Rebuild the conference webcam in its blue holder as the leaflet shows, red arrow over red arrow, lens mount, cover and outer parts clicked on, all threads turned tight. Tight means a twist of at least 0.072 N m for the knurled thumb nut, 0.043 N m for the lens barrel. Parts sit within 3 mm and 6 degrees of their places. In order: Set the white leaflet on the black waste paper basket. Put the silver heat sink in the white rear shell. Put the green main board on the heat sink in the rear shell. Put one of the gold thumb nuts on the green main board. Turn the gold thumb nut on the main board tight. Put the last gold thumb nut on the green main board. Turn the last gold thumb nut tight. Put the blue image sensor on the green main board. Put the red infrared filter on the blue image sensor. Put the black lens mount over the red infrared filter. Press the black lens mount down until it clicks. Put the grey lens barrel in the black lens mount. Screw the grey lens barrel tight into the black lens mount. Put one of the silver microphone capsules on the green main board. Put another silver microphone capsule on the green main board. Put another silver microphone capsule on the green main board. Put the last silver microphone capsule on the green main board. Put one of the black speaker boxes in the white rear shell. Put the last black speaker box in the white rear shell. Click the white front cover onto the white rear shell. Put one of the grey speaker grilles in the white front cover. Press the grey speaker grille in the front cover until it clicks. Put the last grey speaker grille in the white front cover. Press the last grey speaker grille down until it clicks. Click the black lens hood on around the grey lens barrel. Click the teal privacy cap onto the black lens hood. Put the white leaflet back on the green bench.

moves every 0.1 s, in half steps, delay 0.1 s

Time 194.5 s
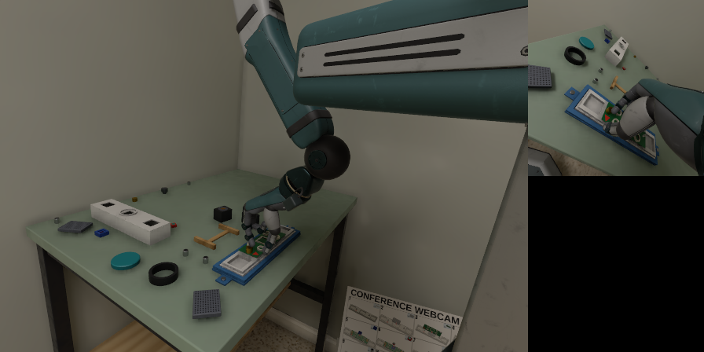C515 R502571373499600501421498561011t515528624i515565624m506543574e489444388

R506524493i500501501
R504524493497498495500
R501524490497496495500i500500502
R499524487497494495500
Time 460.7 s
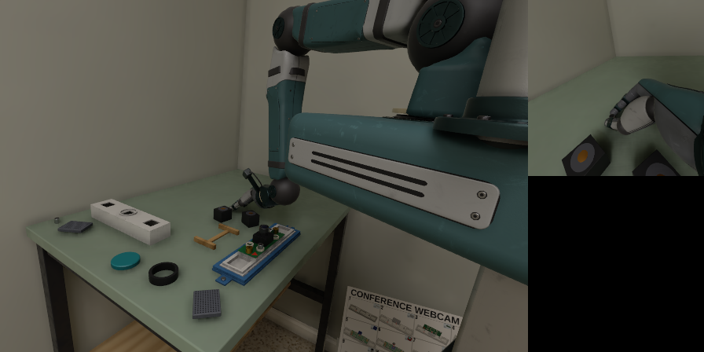C515 R482579443425563521526500597000t516536624i516559625m506544566e514461409

Rt500501500i500499500m500500499
Rt500499500i500501500
Rt500497500i500503500
Rt500495500i499505500
hold
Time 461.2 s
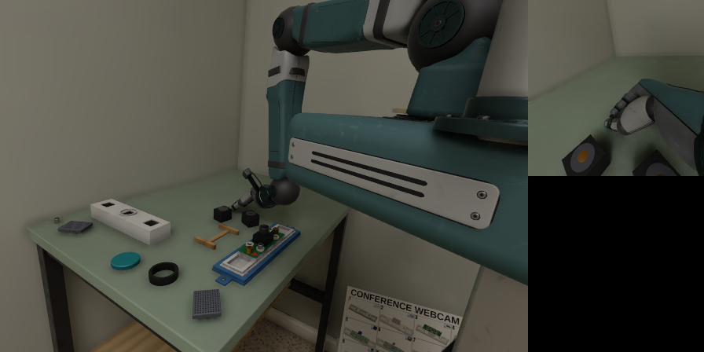C515 R482579443425563521526500597003t516535624i516560626m506544565e514461409

Ri500502500m500500502
Rt500498500m500498504
Rm500500507
hold
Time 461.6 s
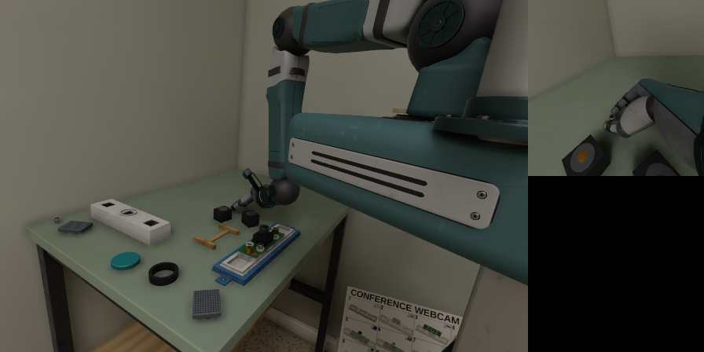C515 R482579443425563521526500597008t516531624i515564626m507543567e514461409

hold
R500478500m500500502
R496458499m500500502
R485458496501494496500
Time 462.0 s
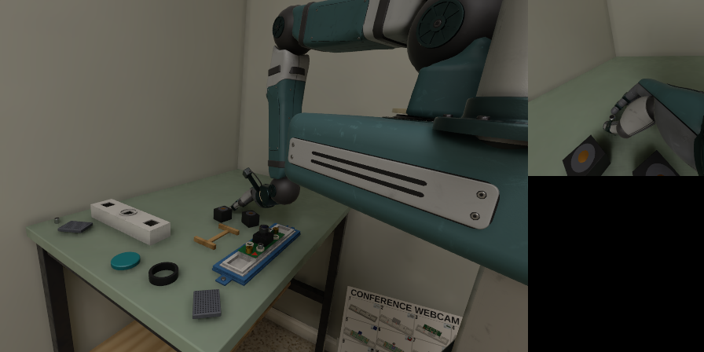C515 R482577443425563521526500597009t516530624i516564626m507544572e514459408

R468468489503488490500t500497500i500502500
R447478482502480484500
R429486477503472480500
R420490473506470479500
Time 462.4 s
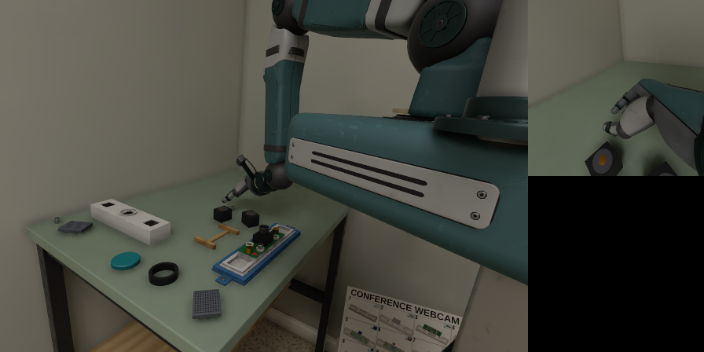C515 R476570441428567515518497598012t515528624i516565626m507544574e511450404

R418490472508468479500
R421490471508468479500
R421488471508468479500
R419488470508468479500
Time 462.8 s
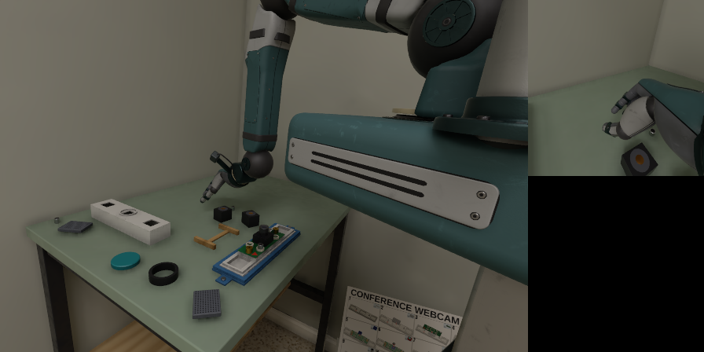C515 R457568434439579502491490599013t515527624i516566626m507544574e503444395

R419488470508468479500
R417490468508468479500
R417490468509470482500
R417490470509468482500
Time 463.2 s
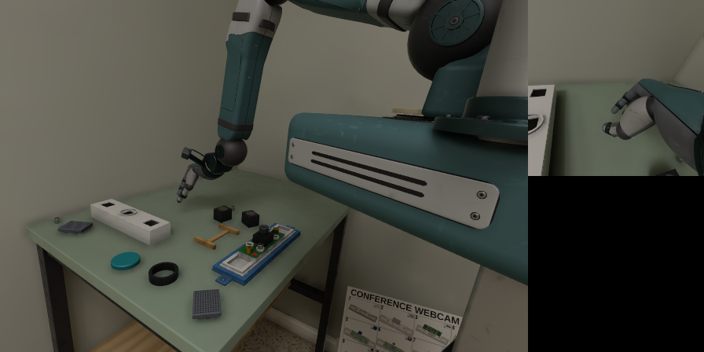C515 R443567429451587495469488594013t515527624i516566626m507544574e498442389

R417490470511468482500
R417488468511468482500
R417490468511470482500
R417490468511468482500
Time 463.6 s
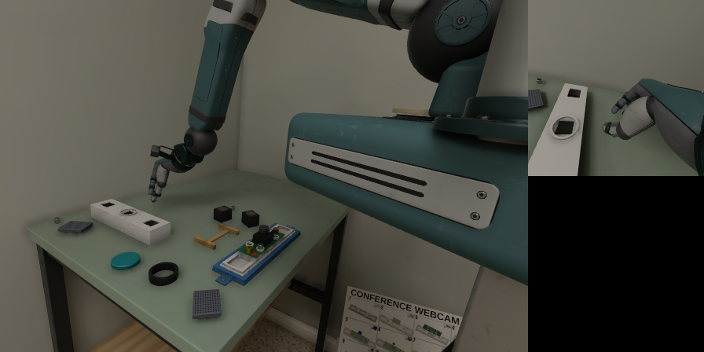C515 R425565422465593492446487583013t515527624i516566626m507544574e493441382

R418490466511468482500
R416490465510468484500
R414490465512468485500
R414490467512468485500
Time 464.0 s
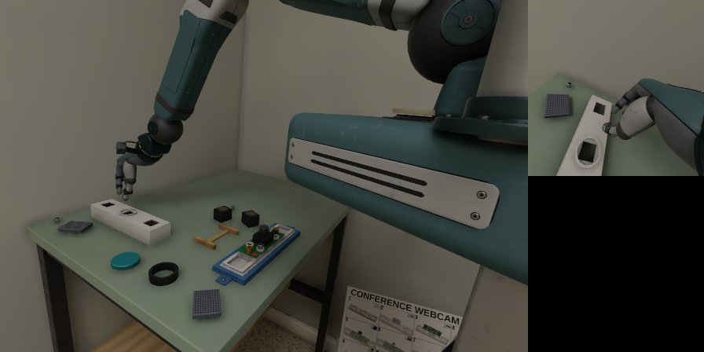C515 R406563415482598494424490565013t515527624i516566626m507544574e486446375

R416492465512468485500
R414492465512468485500
R416490465512470487500
R426490468511472489500
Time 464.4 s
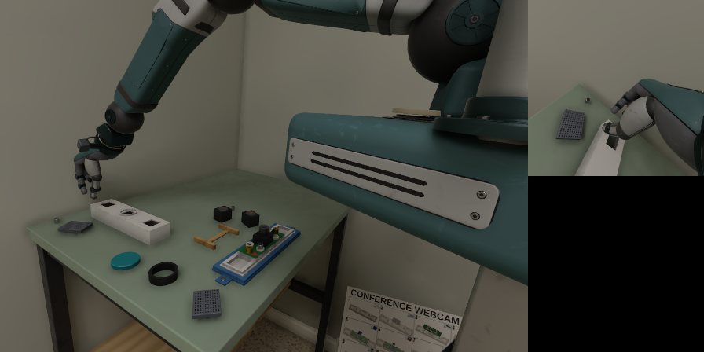C515 R388561408495600500410495544013t515527624i516566626m507544574e480457370

R437492473509476490500
R453496481506482493500
R470498488505490497500
R485498494
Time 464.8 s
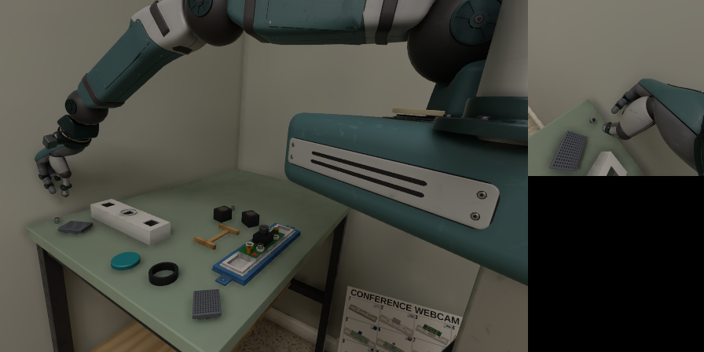C515 R377560404502600505404500529013t515527624i516566626m507544574e478467367

hold
R501500498500500500500
hold
hold
R500500500
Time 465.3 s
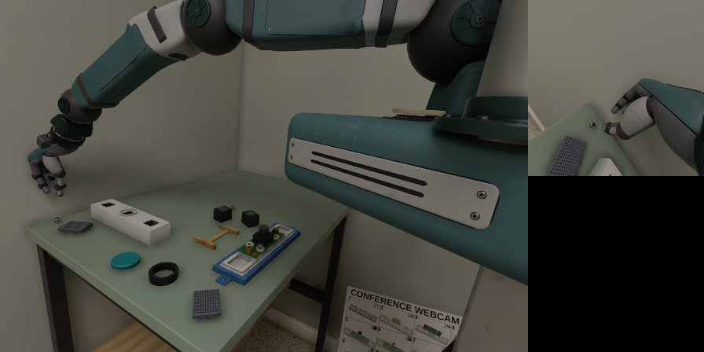C515 R375560403502600506404500527013t515527624i516566626m507544574e477469367

R500510500e500512500
R500526500e500528500
R500540500e500540500
R500546500e500546500
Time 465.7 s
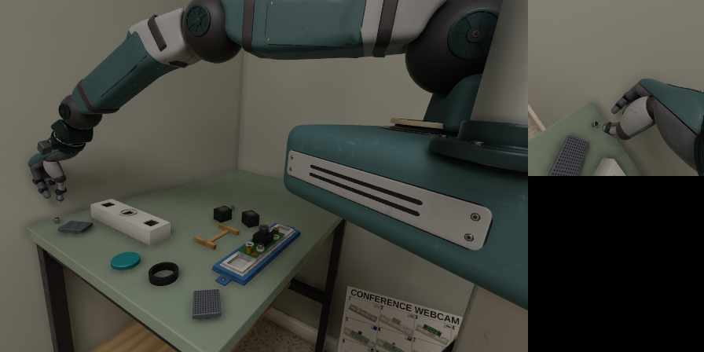C515 R375564403502600506404500528013t515527624i516566626m507544574e477472367

R500546500e500546500
R500536500e500538500
R500520500
hold
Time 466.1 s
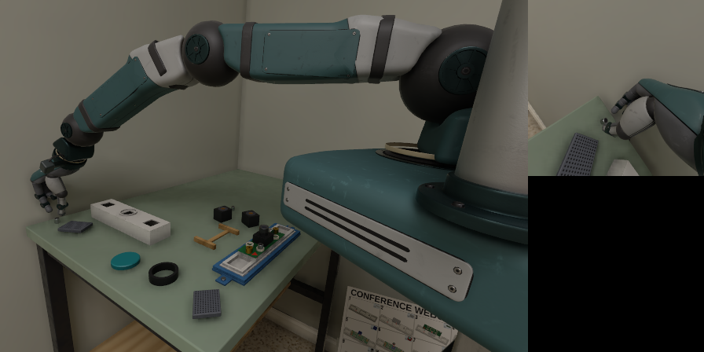C515 R375573403502600506404500528013t515527624i516566626m507544574e477482367

hold
hold
hold
hold
R500504500
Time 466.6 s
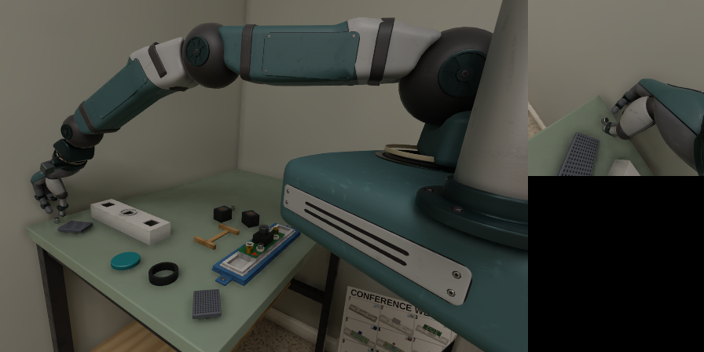C515 R375573403502600506404500528013t515527624i516566626m507544574e477482367

R500508500
hold
hold
hold
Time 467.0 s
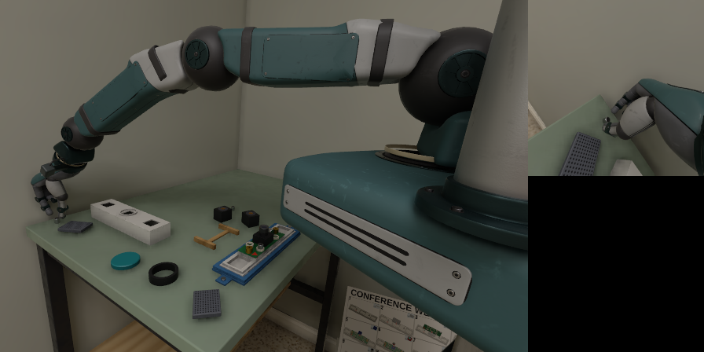C515 R375574403502600506404500528013t515527624i516566626m507544574e477484367

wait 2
R499510504
R498520506
R498524506
R499516502
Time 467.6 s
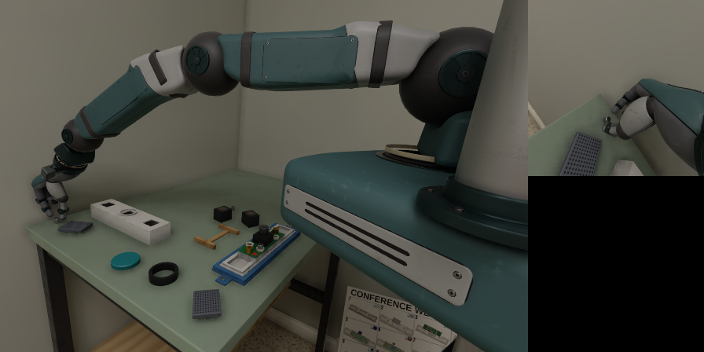C515 R375576404502600506404500528013t515527624i516566626m507544574e477486367

R500508500
R500502500
hold
Rt500506500i500495500
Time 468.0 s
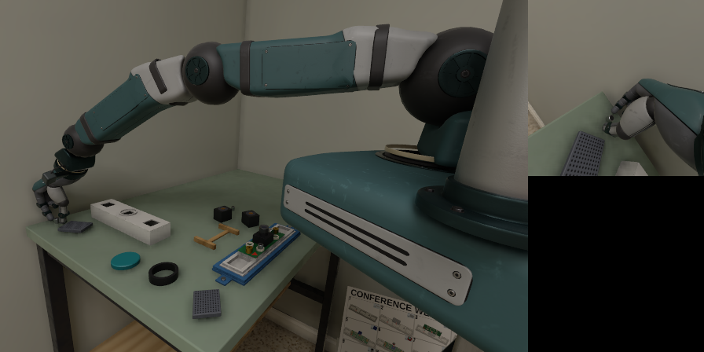C515 R374578404502600507404500528013t515527624i516566626m507544574e477489367

hold
Rt500506500i500494500
Rt499505500i500494500
Rt499504500i500494500
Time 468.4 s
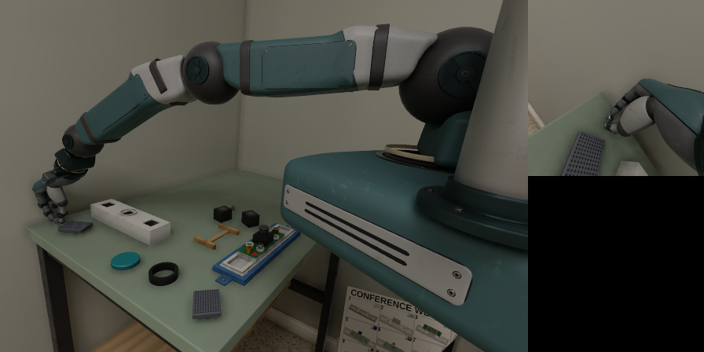C515 R374578404502600507404500528004t516533625i516561626m507544574e477489367

Rt500501499i501497499
Rt501504499i501494498m500500499
Rt501508497i501491496m500500497
Ri501492498
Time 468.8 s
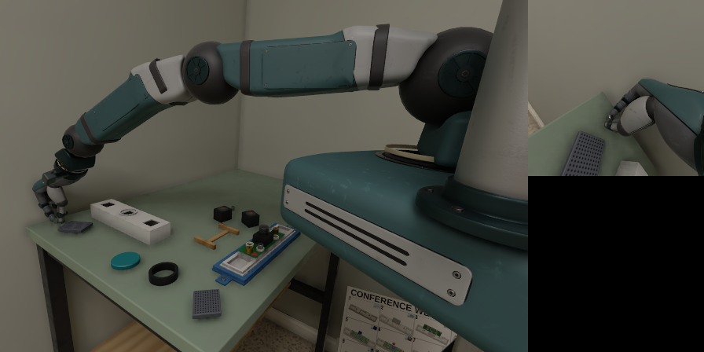C515 R374578404502600507404500528001t515535624i516557625m507544573e477489367

Ri501493498m500500497
Rm500500497
Rm500500497
Rm500500497
R500498500
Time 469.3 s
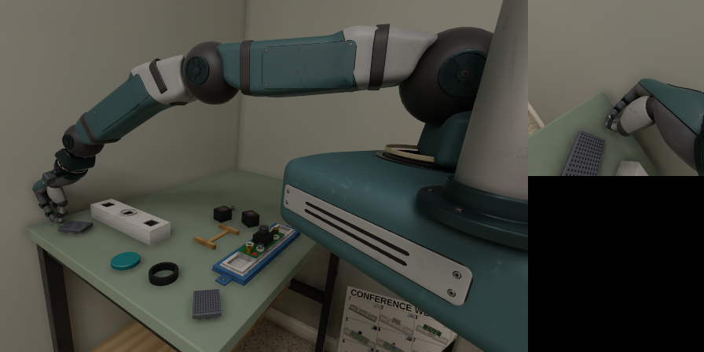C515 R374578404502600507404500528001t515535624i516557625m507544569e477489367

R500488500m500500497
R500480500
R500484500
Rm500500497
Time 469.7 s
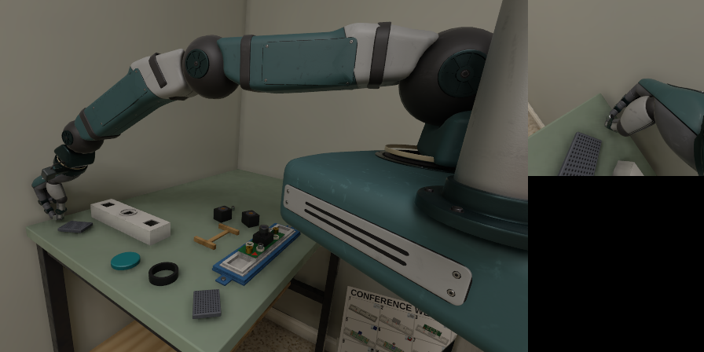C515 R374576404502600507404500528001t515535624i516557625m507544566e477486367

hold
hold
R502498501
R502492501
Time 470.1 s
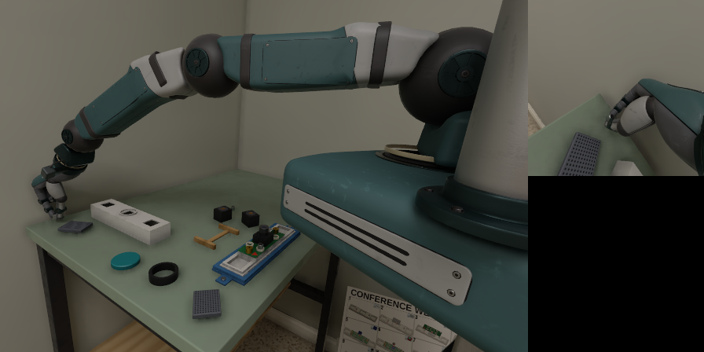C515 R374576404502600506404500528001t515535624i516557626m507544563e477486367

R500480500e500480500
R500466500e500468500
R500454500e500456500
R500446500e500448500
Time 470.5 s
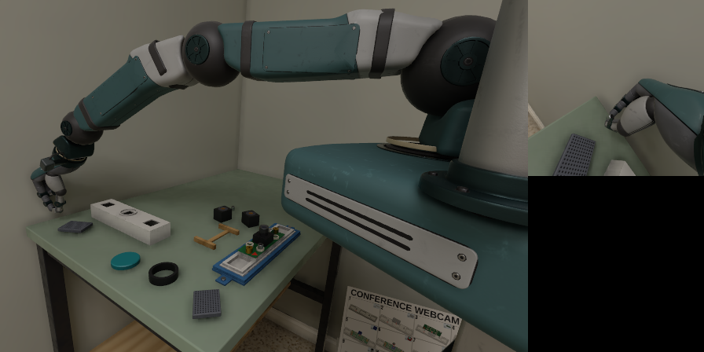C515 R374570404502600507404500528001t515535624i516557626m507544563e477482367

R500448500e500448500
R502454501e500454500
R500460500e500460500
R500458500e500458500
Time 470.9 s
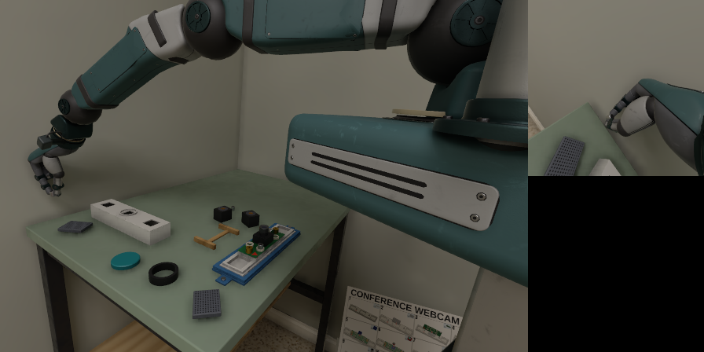C515 R374558404502600507404500528001t515535624i516557626m507544563e477469367

R500458500e500458500
R500454500e500454500
R500456500e500456500
R500454500e500454500
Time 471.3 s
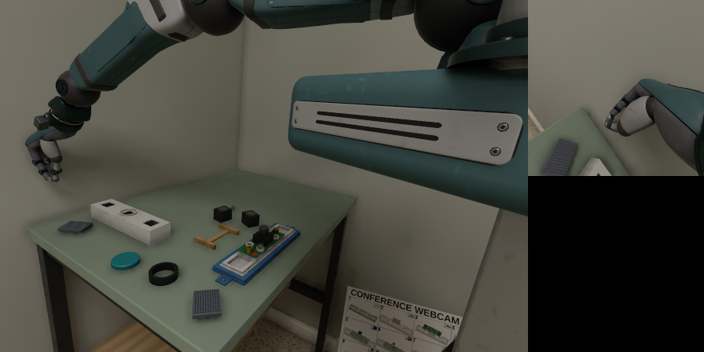C515 R374550404502600507404500528001t515535624i516557626m507544563e477462367

R502456501e500456500
R502462501e499462502
R500476500e498476501
hold
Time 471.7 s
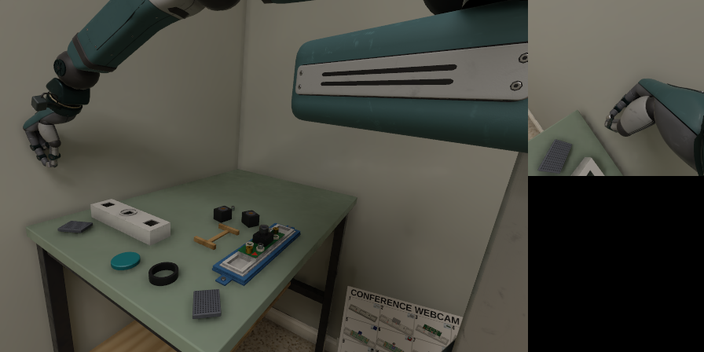C515 R374541404502600507404500528001t515535624i516557626m507544563e477451367

hold
hold
hold
hold
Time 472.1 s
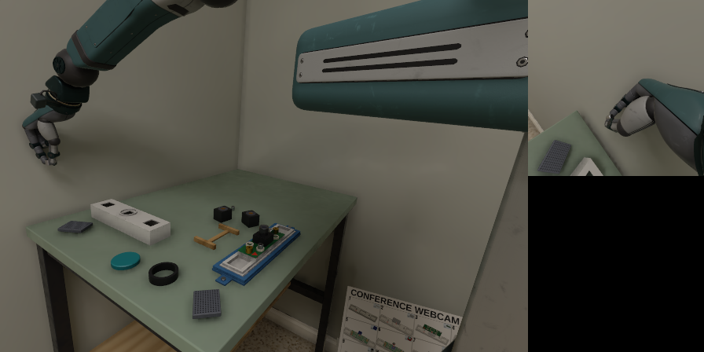C515 R374541404502600506404500528001t515535624i516557626m507544563e477452367

R527504499500502500500
R558510499
R585512498500504500500
R602514496500506500500
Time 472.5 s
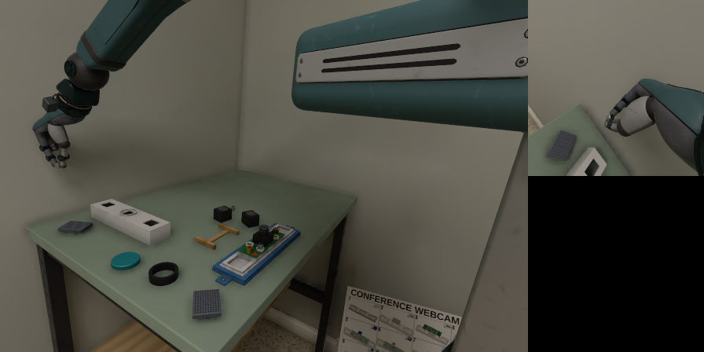C515 R382542403502600507404500529001t515535624i516557626m507544563e478443368

R611516496500506500500
R611518494500506500500
R609520496499508498500
R611520496499508498500
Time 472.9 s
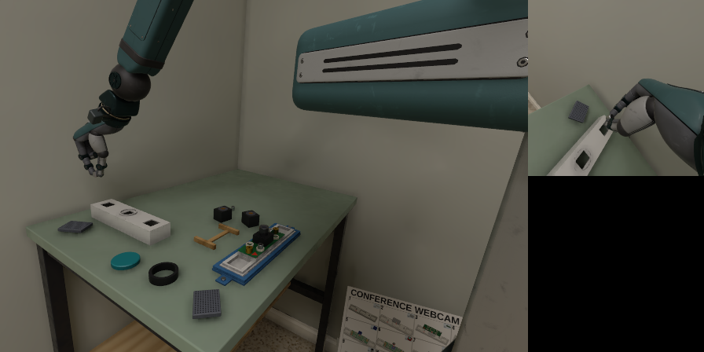C515 R409546402501600507406499534001t515535624i516557626m507544563e484424370

R608520498501508498500
R608520498501508498500
R611520496499508498500
R610518498500510500500
